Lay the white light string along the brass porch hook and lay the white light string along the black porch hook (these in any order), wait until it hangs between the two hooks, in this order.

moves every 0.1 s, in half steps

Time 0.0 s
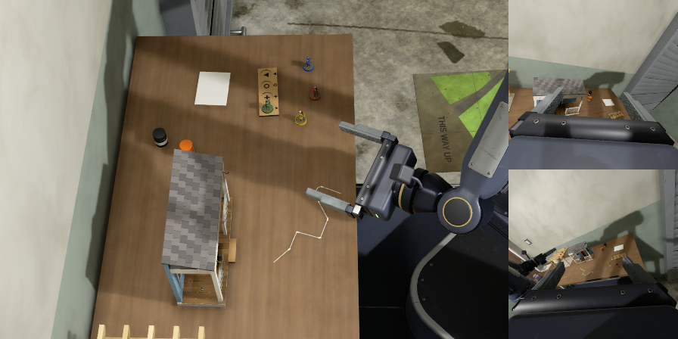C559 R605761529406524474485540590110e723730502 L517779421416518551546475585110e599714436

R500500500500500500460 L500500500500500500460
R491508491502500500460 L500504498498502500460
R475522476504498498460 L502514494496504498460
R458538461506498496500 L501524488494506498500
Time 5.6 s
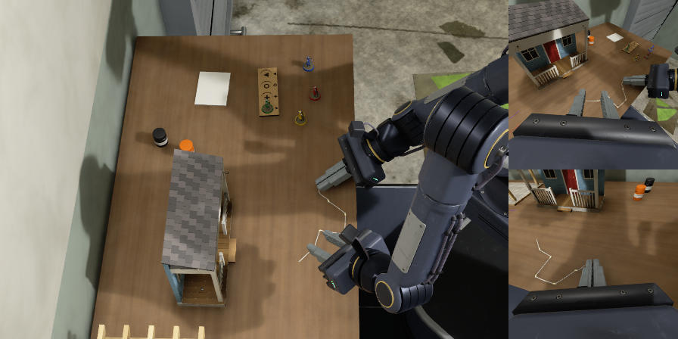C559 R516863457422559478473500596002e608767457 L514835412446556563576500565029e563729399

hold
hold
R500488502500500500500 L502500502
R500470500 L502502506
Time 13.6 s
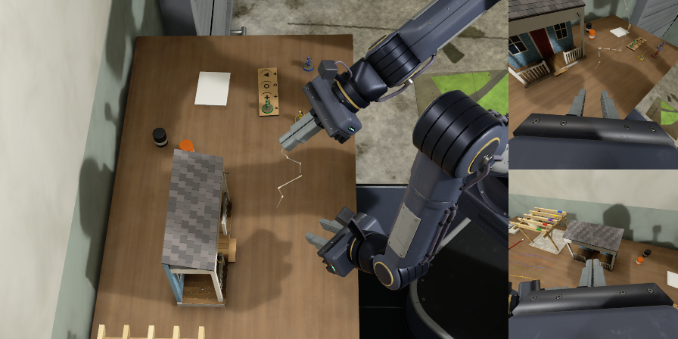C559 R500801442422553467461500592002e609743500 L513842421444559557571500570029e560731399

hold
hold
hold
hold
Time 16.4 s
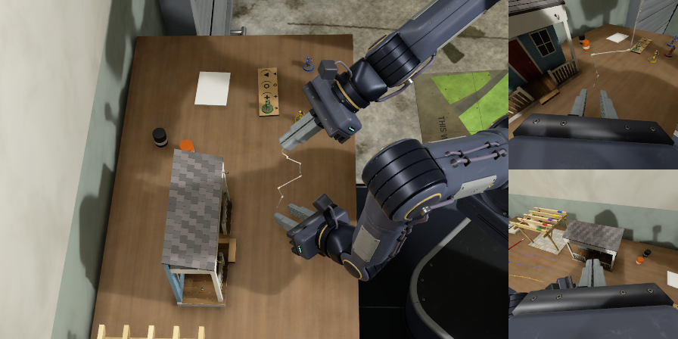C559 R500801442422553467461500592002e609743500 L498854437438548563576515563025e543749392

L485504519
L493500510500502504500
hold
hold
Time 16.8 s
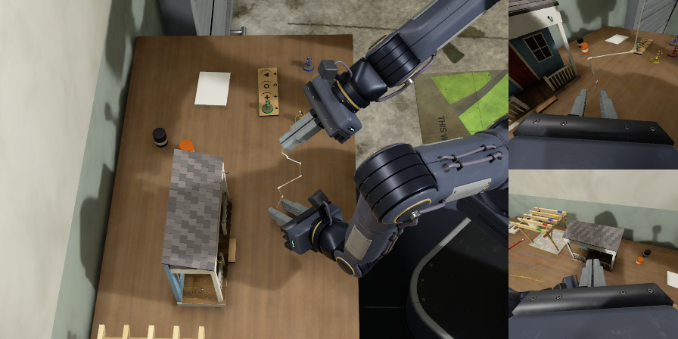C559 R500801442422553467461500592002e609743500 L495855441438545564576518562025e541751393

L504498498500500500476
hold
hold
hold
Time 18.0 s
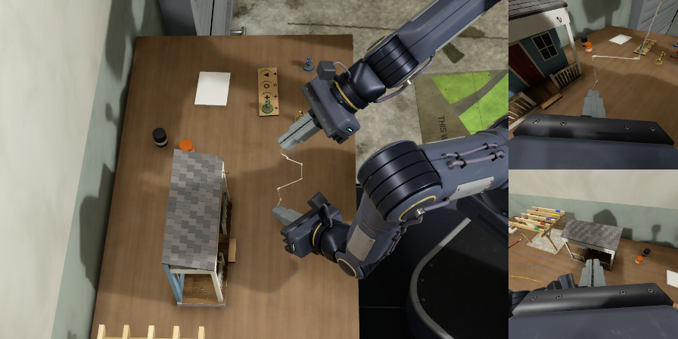C559 R499803443422553468462500592002e608744500 L495853437435546561574517565000e543749393

R480536525500502502500 L484464431505474490500
R476538525 L480460427503472490500
R472538524500504502500 L479458425503470490500
R468536526 L477456424503470490500
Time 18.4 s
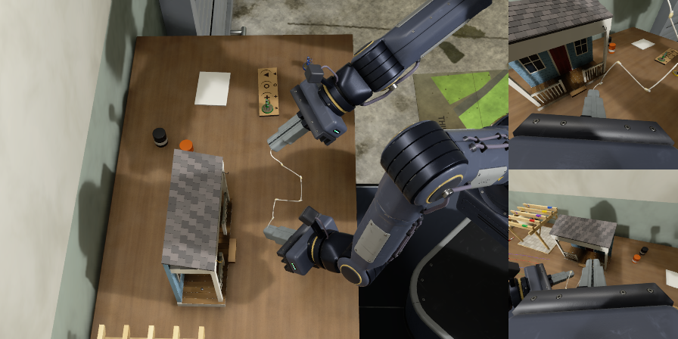C559 R494812449421552469464500593002e604749501 L490845422428550548560510579000e551740395

R467534522 L475456424503470490500
R463532522500502500500 L470456428503472490500
R463528518500504502500 L468458432505472490500
R463524514 L468462438502474492500
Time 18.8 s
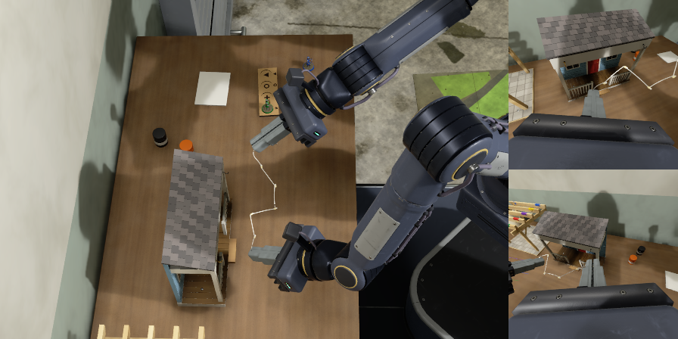C559 R486818453420552470465500594002e598760504 L485838408424554535545505589000e558733399

R467518510 L469466448502476492500
R471514510498502500500 L470470462502480494500
R478510507 L474476470502484496500
R484506505500502502500 L479482477500488496500
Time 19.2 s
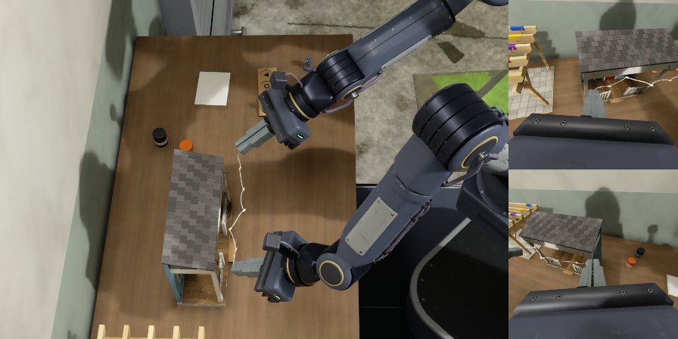C559 R478823455420552471466501594002e594770505 L477831397422558523529500596000e560730401

R490502503 L485486485500492498500
R496500500 L494490494
hold
hold
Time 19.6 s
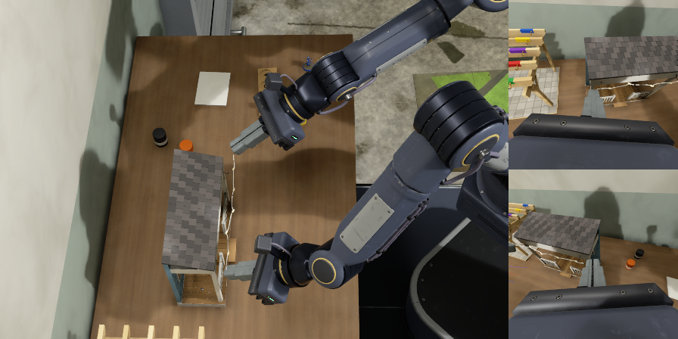C559 R476824455419551471467500594002e593773505 L474829395422559520525500597000e561729402

L502498500
hold
hold
hold
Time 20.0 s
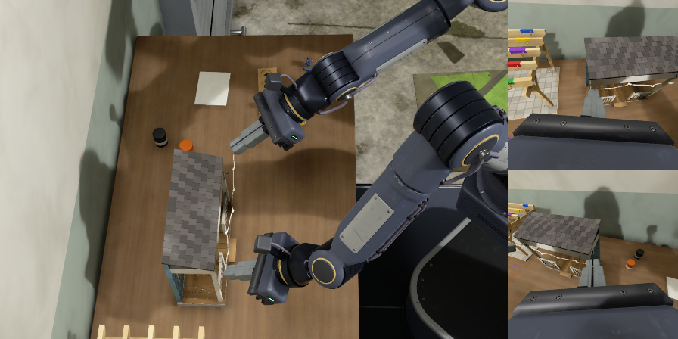C559 R477824455419551471467500594002e593773505 L474829395422559520525500597000e561729402

R506498500
hold
hold
hold
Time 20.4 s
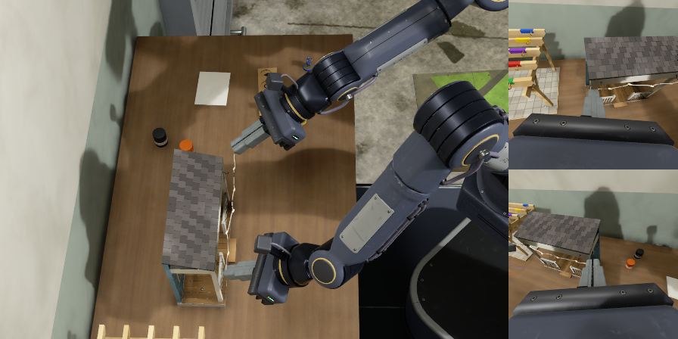C559 R477824456419551471467500594002e593772505 L474829395422559520525500597000e561729402

hold
hold
hold
hold
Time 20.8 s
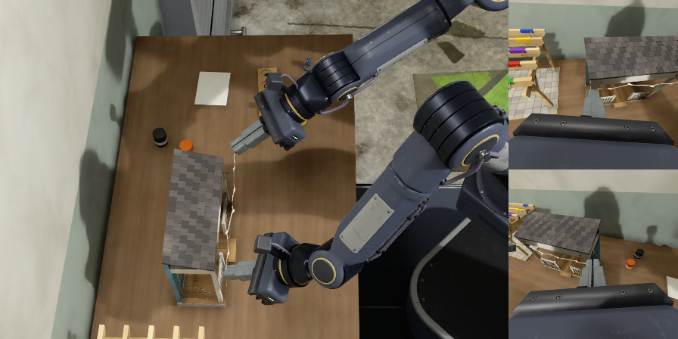C559 R477824456419551471467500594002e593772505 L474829395422559520525500597000e561729402

hold
hold
hold
hold
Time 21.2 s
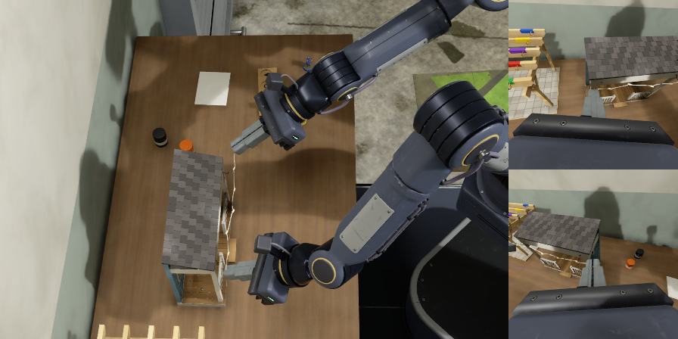C559 R477824456419551471467500594002e593772505 L474829395422559520525500597000e561729402

hold
hold
hold
hold
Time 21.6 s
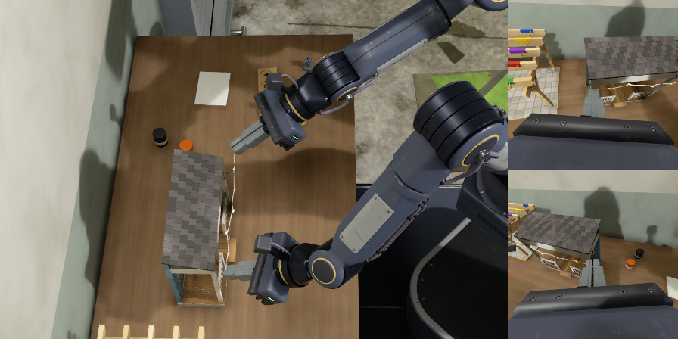C559 R477824456419551471467500594002e593772505 L474829395422559520525500597000e561729402

hold
hold
hold
hold
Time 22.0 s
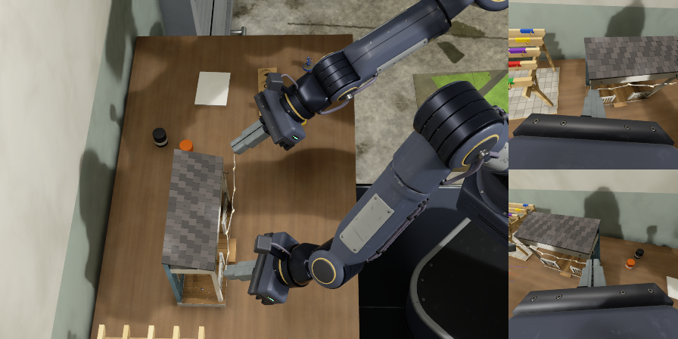C559 R477824456419551471467500594002e593772505 L474829395422559520525500597000e561729402

hold
hold
hold
hold
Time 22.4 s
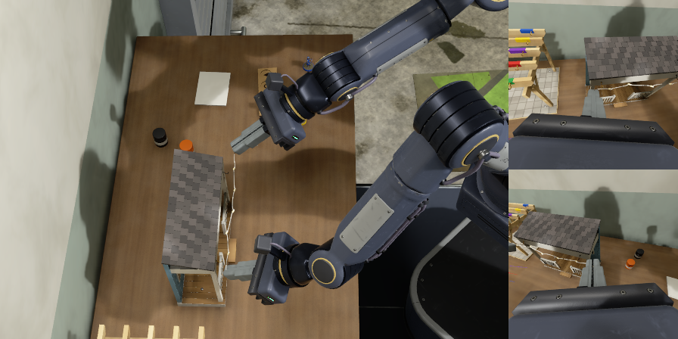C559 R477824456419551471467500594002e593772505 L474829395422559520525500597000e561729402

hold
hold
hold
hold
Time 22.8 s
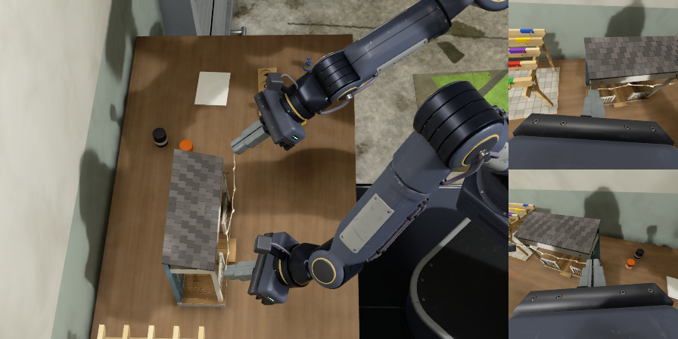C559 R477824456419551471467500594002e593772505 L474829395422559520525500597000e561729402

hold
hold
hold
hold
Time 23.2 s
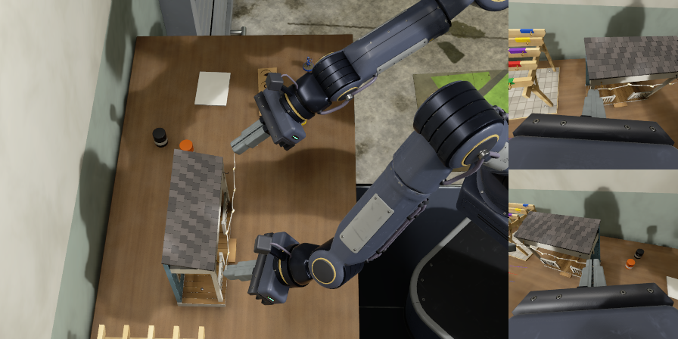C559 R477824456419551471467500594002e593772505 L474829395422559520525500597000e561729402

hold
hold
hold
hold
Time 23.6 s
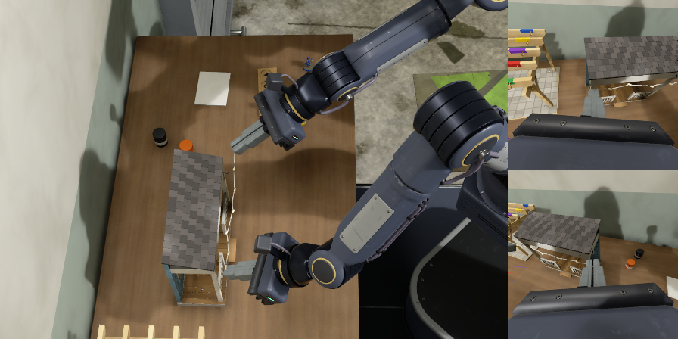C559 R477824456419551471467500594002e593772505 L474829395422559520525500597000e561729402

hold
hold
hold
hold
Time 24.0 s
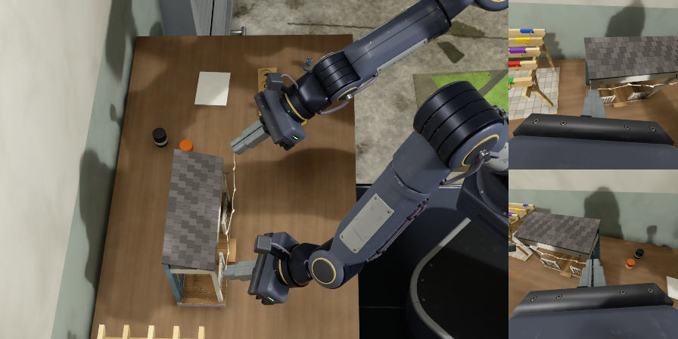C559 R477824456419551471467500594002e593772505 L474829395422559520525500597000e561729402

hold
hold
hold
hold
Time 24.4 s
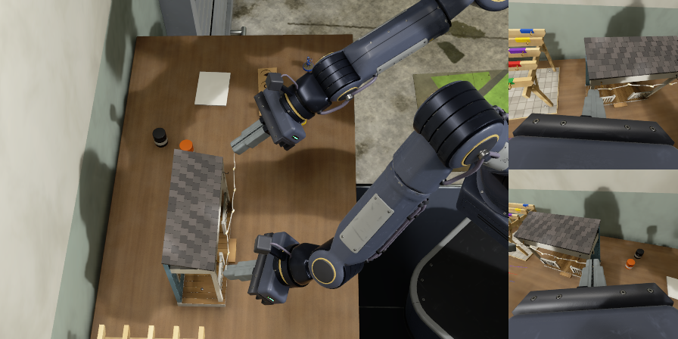C559 R477824456419551471467500594002e593772505 L474829395422559520525500597000e561729402

hold
hold
hold
hold
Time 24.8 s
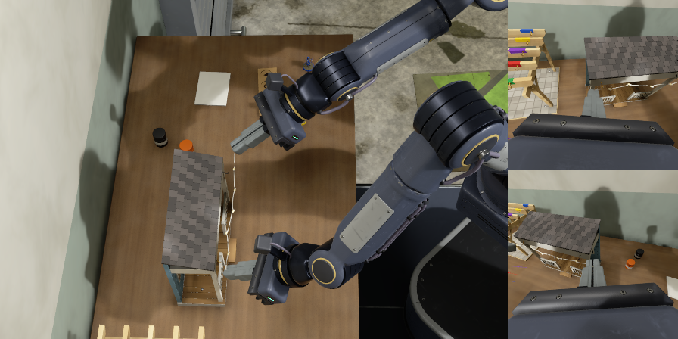C559 R477824456419551471467500594002e593772505 L474829395422559520525500597000e561729402

hold
hold
hold
hold
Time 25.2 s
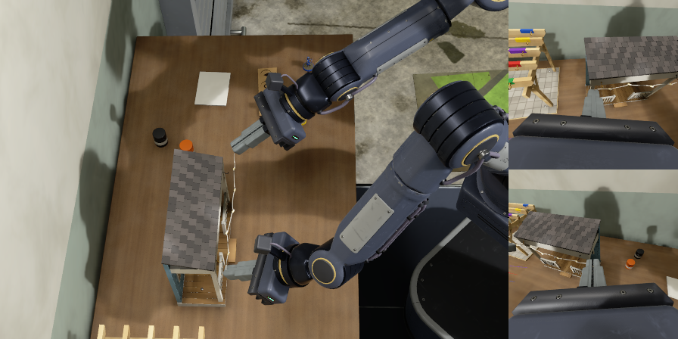C559 R477824456419551471467500594002e593772505 L474829395422559520525500597000e561729402

hold
hold
hold
hold
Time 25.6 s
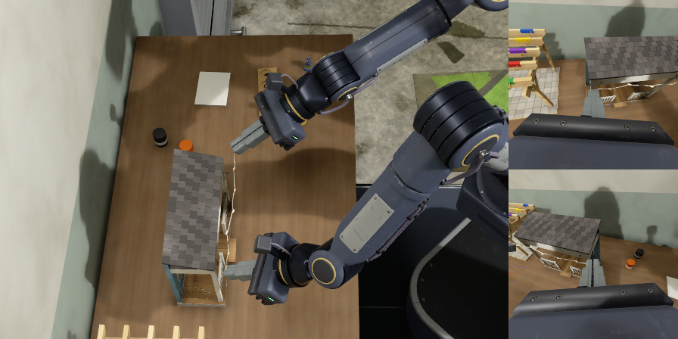C559 R477824456419551471467500594002e593772505 L474829395422559520525500597000e561729402

hold
hold
hold
hold
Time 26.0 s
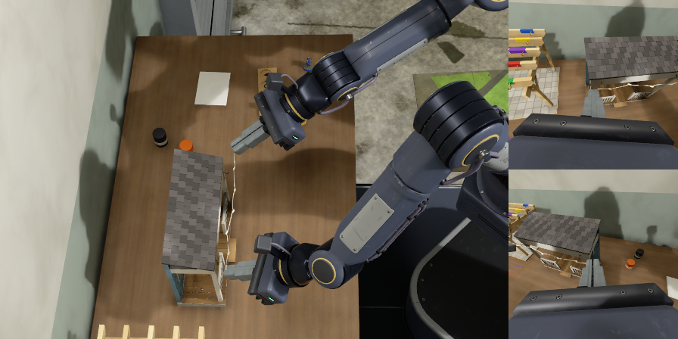C559 R477824456419551471467500594002e593772505 L474829395422559520525500597000e561729402

hold
hold
hold
hold
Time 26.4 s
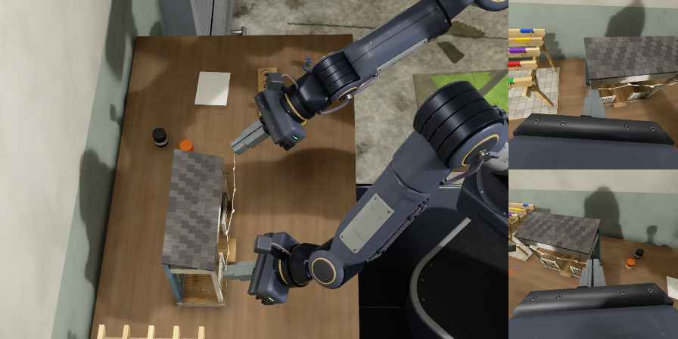C559 R477824456419551471467500594002e593772505 L474829395422559520525500597000e561729402

hold
hold
hold
R498496500 L502498500
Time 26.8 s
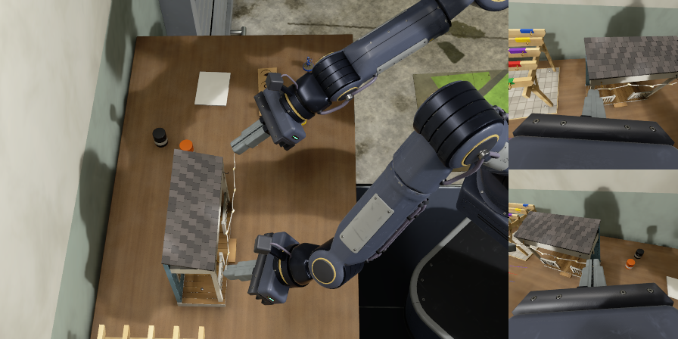C559 R477824456419551471467500594002e593772505 L474829395422559520525500597000e561729402

R492494500 L500498500
R488494499 L498498500
R488496501 L498498500
R490502501 L498496500
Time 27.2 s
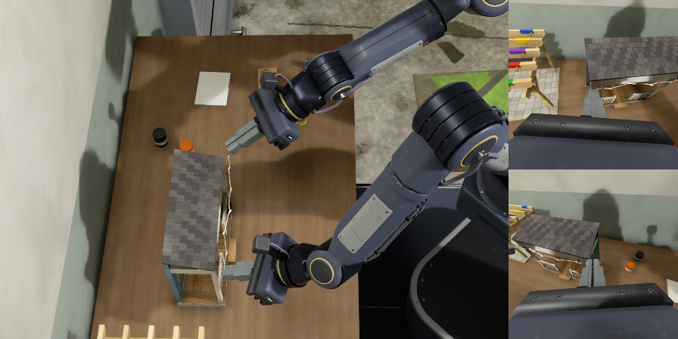C559 R474823455419551471467500594002e592776504 L474829395422559520525500597000e560730401

R494508502 L498496500
R498510500 L498496500
R502512500 L498496500
R502510500 L498496498
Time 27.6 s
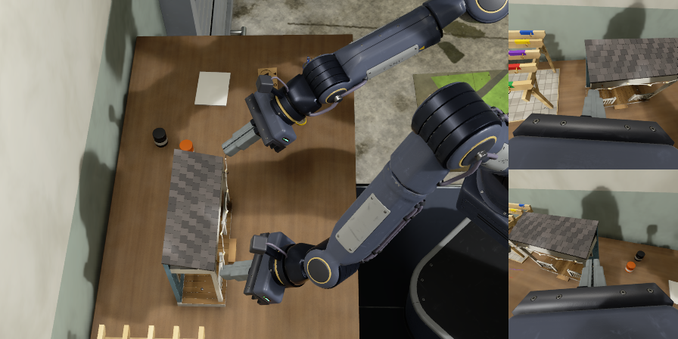C559 R473826456419551471467500594002e591780503 L473829395422559520525500597000e560730401

R504510498 L498498498
R508506494 L500498492
R513502489 L501498488
R513498485 L501498484
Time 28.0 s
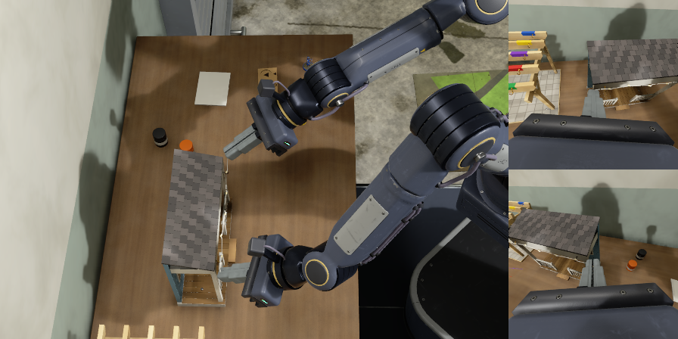C559 R473827455419551471467500594002e591779503 L472829394422559520525500597000e560730401

R511498483 L499498484
R507498484 L499498484e499506488
R505498484 L499500488
R503498490 L500504492
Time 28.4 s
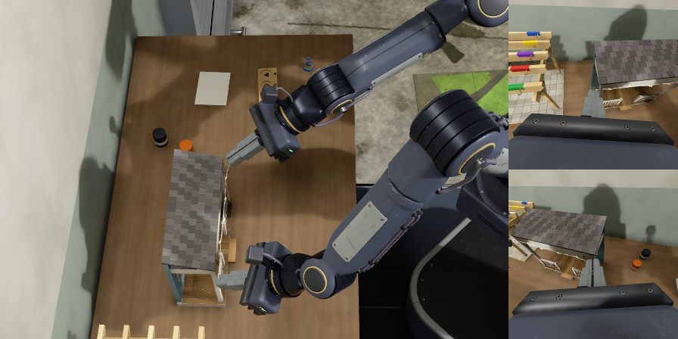C559 R474827451419551471467500594002e591778500 L471829391422559520525500597000e559731399

R502496498 L502508498
L504510498
R504496500 L504510498
L502508500
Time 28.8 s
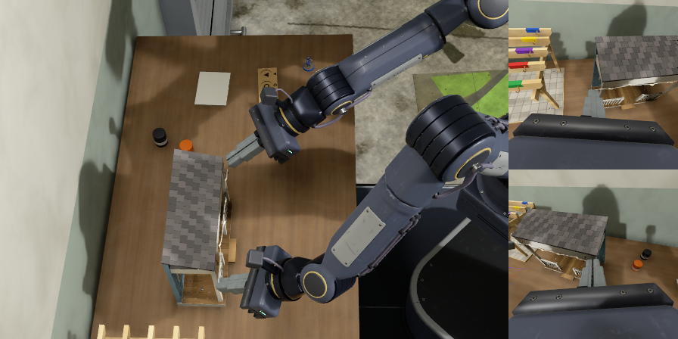C559 R474827451419551471467500594002e591779500 L471831390422559520525500597000e558733398

R504496500 L502506502
R504496500 L504500504
R504496500 L504496506
R504496500 L504494508
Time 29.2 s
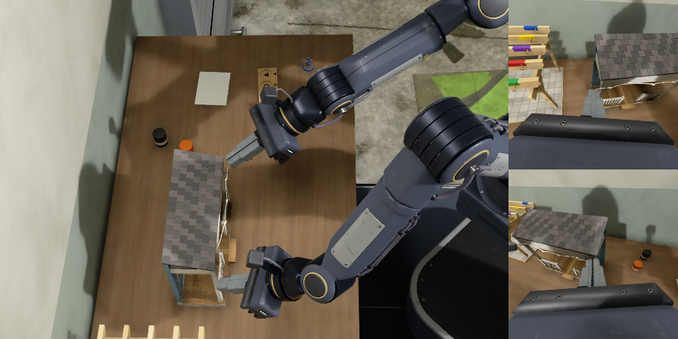C559 R474827451419551471467500594002e591778500 L471832391422559520525500597000e558733398

R504494500 L505496510
hold
hold
L502498500
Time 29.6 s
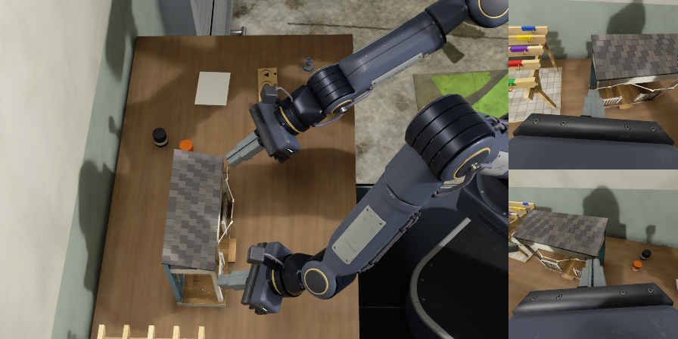C559 R474826451419551471467500594002e591778500 L471832392422559520525500597000e558732399

hold
hold
hold
hold
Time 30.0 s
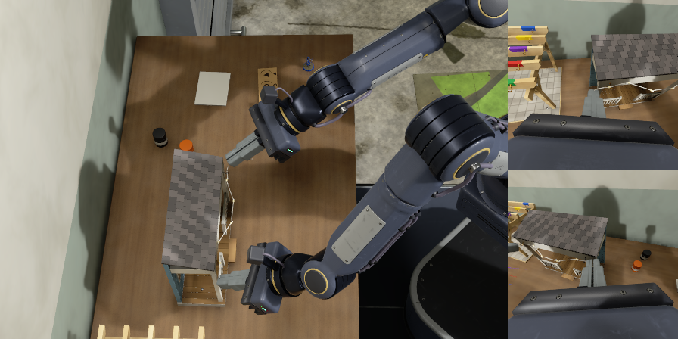C559 R474826451419551471467500594002e591778500 L471832392422559520525500597000e558732399

hold
hold
hold
hold
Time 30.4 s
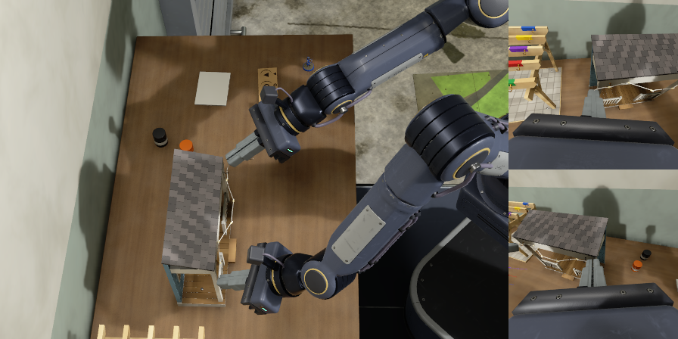C559 R474826451419551471467500594002e591778500 L471832392422559520525500597000e558732399

hold
hold
hold
hold
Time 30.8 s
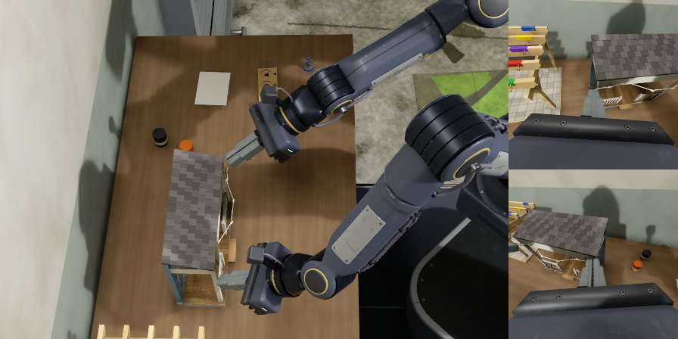C559 R474826451419551471467500594002e591778500 L471832392422559520525500597000e558732399

hold
hold
hold
hold
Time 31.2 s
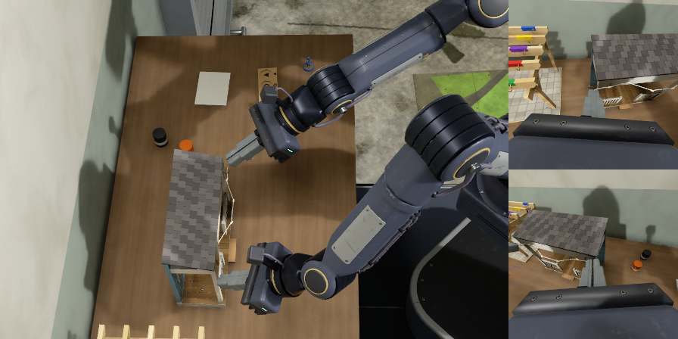C559 R474826451419551471467500594002e591778500 L471832392422559520525500597000e558732399

hold
hold
hold
hold
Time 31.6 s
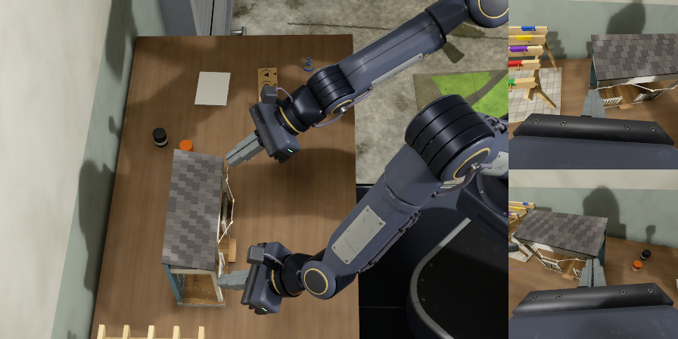C559 R474826451419551471467500594002e591778500 L471832392422559520525500597000e558732399

hold
hold
hold
hold
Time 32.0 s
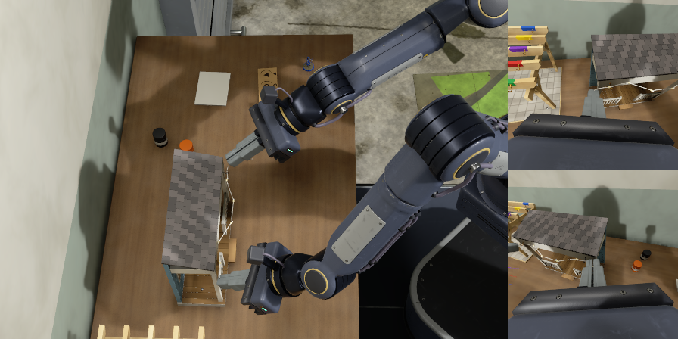C559 R474826451419551471467500594002e591778500 L471832392422559520525500597000e558732399

hold
hold
hold
hold
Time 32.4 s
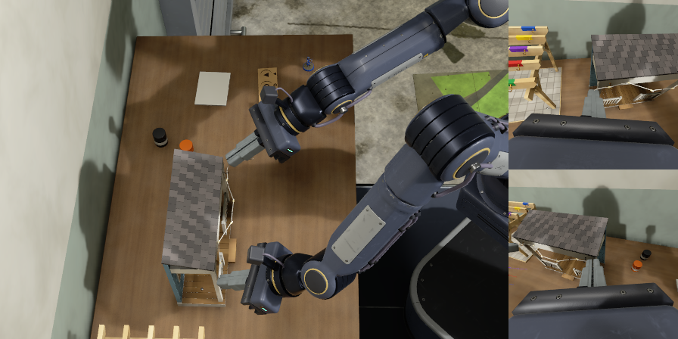C559 R474826451419551471467500594002e591778500 L471832392422559520525500597000e558732399

hold
hold
hold
hold
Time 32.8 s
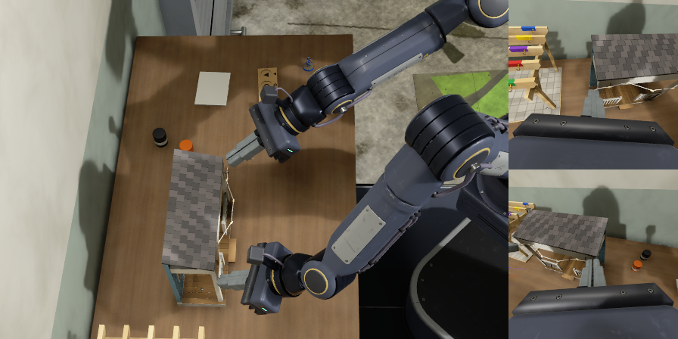C559 R474826451419551471467500594002e591778500 L471832392422559520525500597000e558732399

hold
hold
hold
hold
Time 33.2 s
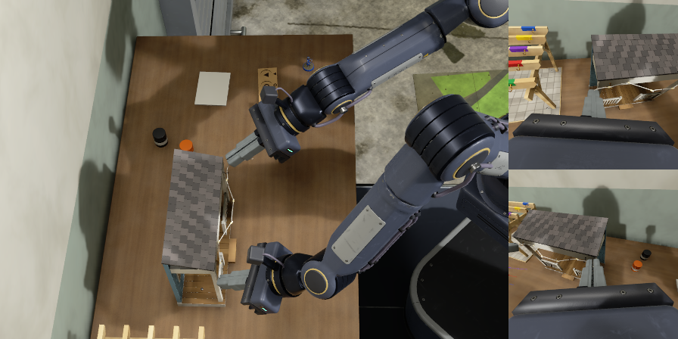C559 R474826451419551471467500594002e591778500 L471832392422559520525500597000e558732399

hold
hold
hold
hold
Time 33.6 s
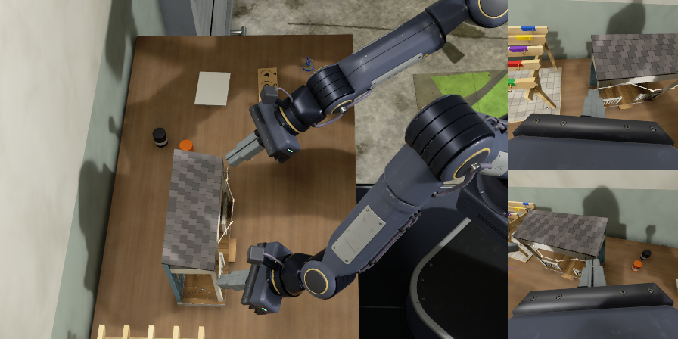C559 R474826451419551471467500594002e591778500 L471832392422559520525500597000e558732399

hold
hold
hold
L502498500500500500516
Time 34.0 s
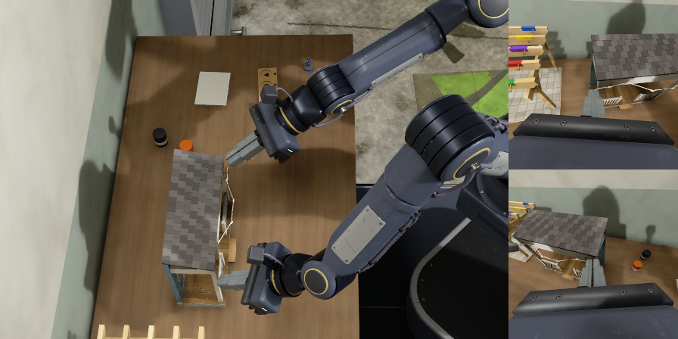C559 R474826451419551471467500594002e591778500 L471832392422559520525500597000e558732399

hold
hold
hold
hold
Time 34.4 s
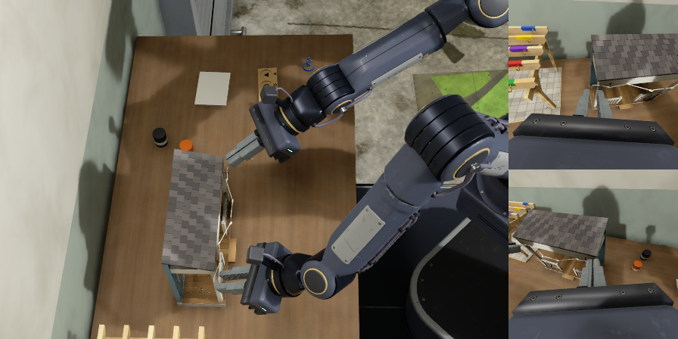C559 R474826451419551471467500594002e591778500 L471832392422559520525500597016e558733399

hold
L506500498
L510506499
L514512497
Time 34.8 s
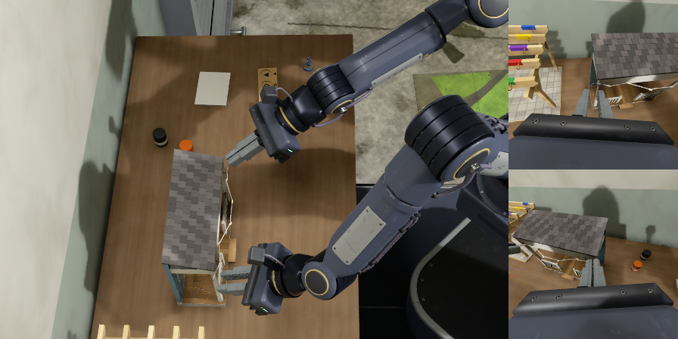C559 R474826451419551471467500594002e591778500 L472833392422559520525500597016e558733398

L518516495
L530514494
L546512495
L557508493500500500514
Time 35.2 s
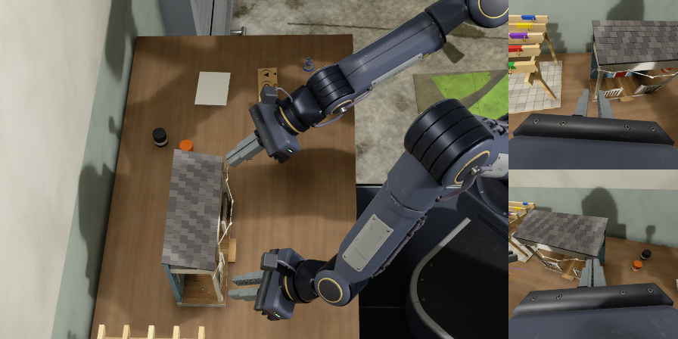C559 R474826451419551471467500594002e591778500 L476836391422559520525500597016e558733397

L560500494
L554494495
L546490501
L534492500
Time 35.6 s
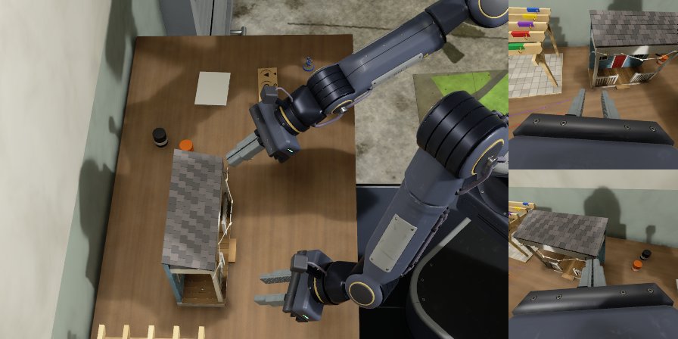C559 R474826451419551471467500594002e591778500 L488836390422559520525500597030e562730399

hold
L506498500
hold
hold
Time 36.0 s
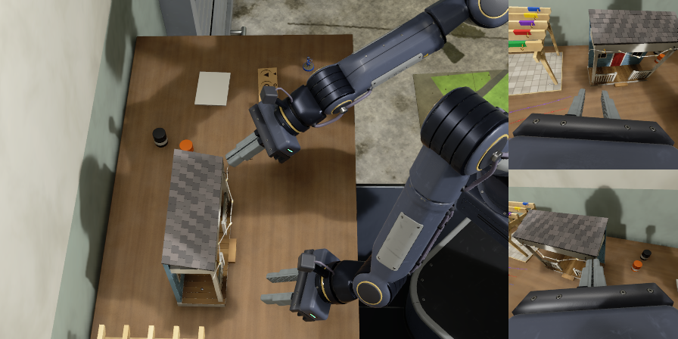C559 R474826451419551471467500594002e591778500 L491836390422559520525500597030e563729399

hold
hold
hold
hold
